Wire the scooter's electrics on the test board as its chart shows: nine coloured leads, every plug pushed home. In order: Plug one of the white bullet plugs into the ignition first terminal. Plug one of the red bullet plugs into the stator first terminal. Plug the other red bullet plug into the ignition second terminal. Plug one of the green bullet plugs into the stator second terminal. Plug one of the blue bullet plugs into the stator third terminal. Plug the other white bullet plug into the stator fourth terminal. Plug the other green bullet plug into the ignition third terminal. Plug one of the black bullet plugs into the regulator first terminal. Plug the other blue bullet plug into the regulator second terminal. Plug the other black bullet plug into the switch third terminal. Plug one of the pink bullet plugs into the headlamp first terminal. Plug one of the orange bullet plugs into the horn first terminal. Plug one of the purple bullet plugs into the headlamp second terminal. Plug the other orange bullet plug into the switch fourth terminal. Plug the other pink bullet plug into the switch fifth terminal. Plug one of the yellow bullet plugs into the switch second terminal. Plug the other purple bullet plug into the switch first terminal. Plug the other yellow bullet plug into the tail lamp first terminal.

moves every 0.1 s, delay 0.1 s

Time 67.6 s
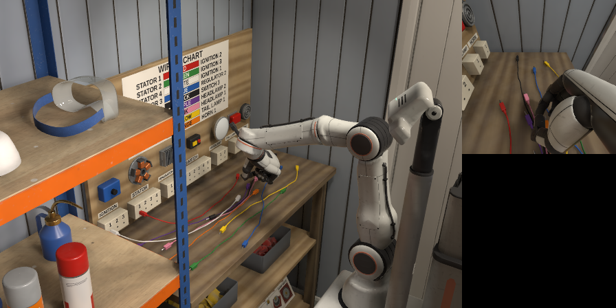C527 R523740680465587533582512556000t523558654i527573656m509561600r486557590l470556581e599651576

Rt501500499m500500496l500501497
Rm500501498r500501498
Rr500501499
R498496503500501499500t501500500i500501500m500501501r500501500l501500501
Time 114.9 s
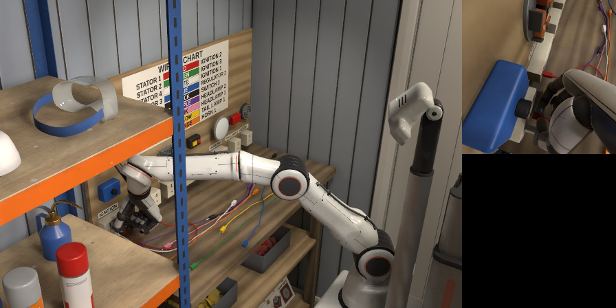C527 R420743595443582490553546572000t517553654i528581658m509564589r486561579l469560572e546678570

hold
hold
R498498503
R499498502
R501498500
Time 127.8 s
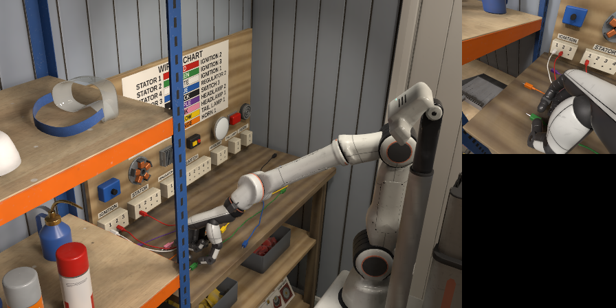C527 R479751567483591461409500542005t525548655i526586657m509562606r486557594l470555585e614650565

R501505500
R501505500
R500505500
R500505500
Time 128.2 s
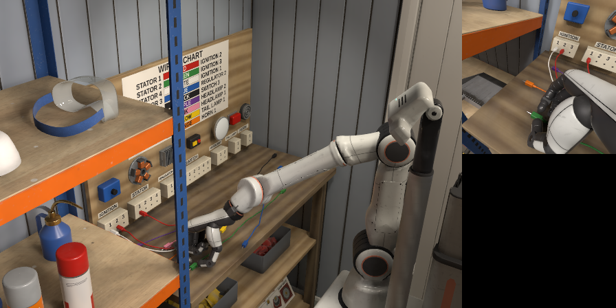C527 R479753567483591461409500542005t525548655i526586657m509562606r486557594l470555585e613650566

R501505500
R501504501
R501499500
R501499500t499499500i499500500
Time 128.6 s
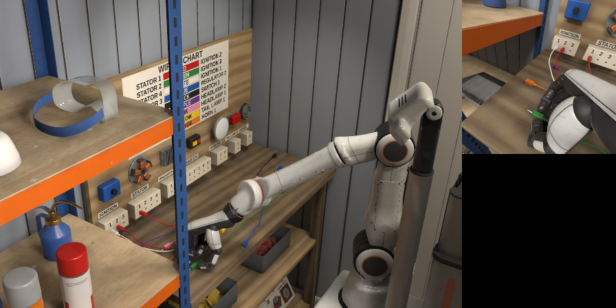C527 R478755567482590461409500542005t525548655i526586656m509562606r486557594l470555585e612650566

hold
hold
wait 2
R501498501
R501497501
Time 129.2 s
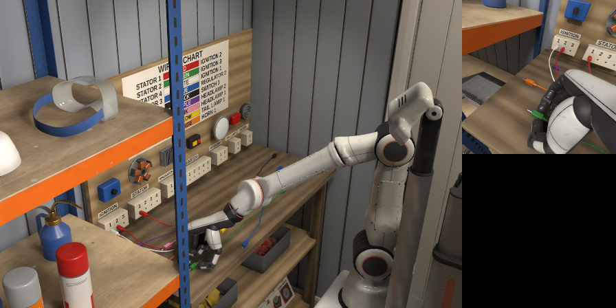C527 R479755567483590461409500542005t525547654i525586657m509562606r486557594l470555585e612650566

hold
R500499500
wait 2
Rt500503500i500497500
Rt500505500i501495500
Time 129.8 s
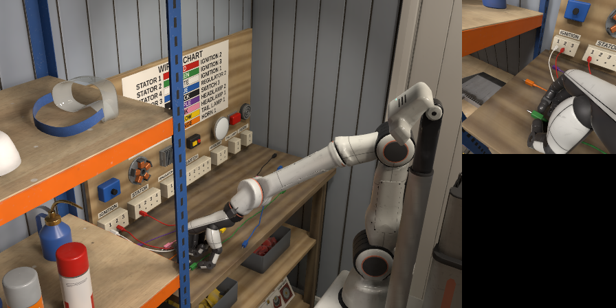C527 R479754567482590461409500542006t524547654i525586657m509562606r486557594l470555585e612650566

hold
Rt500504500i501495500
Rt500499499i500499499l501500499
Rt500503498i500496497m500500497r500500497l501500497
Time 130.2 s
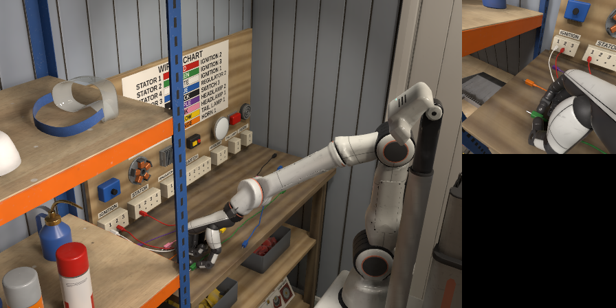C527 R479754567482590461409500542000t524551655i526582657m509562606r486557594l470555585e612650566

Rt501506496i501493495m500499495r500500496l501500496
Rt501508496i501492496r500500496
Rt501508497i501492497m500500495r500500496l501501496
Rm500500495r500500496
